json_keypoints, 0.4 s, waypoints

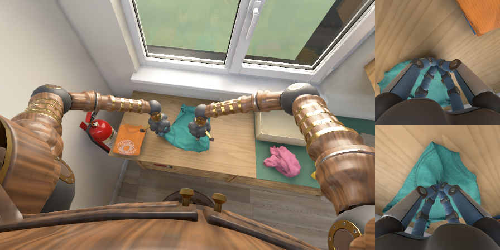R 562 15 897, 0 3 -100, 0 100 3, 0, tips 0 -7 180, 11 0 182, -1 12 182, -11 1 180. L 559 255 882, 1 -3 -100, 1 100 -3, 2, tips 0 9 180, 14 -2 180, 0 -12 179, -12 1 179. Base. Camera 103 12 1895, 46 7 -88, 15 -99 0
{"right": {"points": [561.2, 11.6, 1017.0, 561.7, 4.8, 896.7, 561.7, 24.8, 897.3], "thumb": [0.0, -6.8, 180.2], "index": [11.2, -0.4, 181.6], "middle": [-0.5, 12.4, 181.9], "ring": [-10.9, 0.6, 180.1]}, "left": {"points": [558.6, 258.4, 1002.4, 559.5, 265.9, 882.2, 559.3, 244.1, 882.8], "thumb": [0.0, 9.3, 180.0], "index": [13.6, -1.9, 180.0], "middle": [0.0, -12.1, 179.2], "ring": [-11.7, 1.1, 178.8]}, "base": [0.0, 0.0, 0.000]}

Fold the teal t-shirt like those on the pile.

{"right": {"points": [561.3, 8.0, 1025.2, 561.3, 1.6, 905.0, 561.3, 21.5, 905.6], "thumb": [0.0, 22.0, 159.4], "index": [-32.1, -0.4, 148.3], "middle": [0.3, -31.5, 147.6], "ring": [29.5, -0.3, 149.3]}, "left": {"points": [559.5, 259.0, 1009.4, 559.4, 264.4, 889.1, 559.2, 244.4, 889.8], "thumb": [0.0, -19.6, 159.6], "index": [-26.4, 0.0, 150.0], "middle": [0.1, 24.4, 150.6], "ring": [24.7, 0.2, 150.7]}}
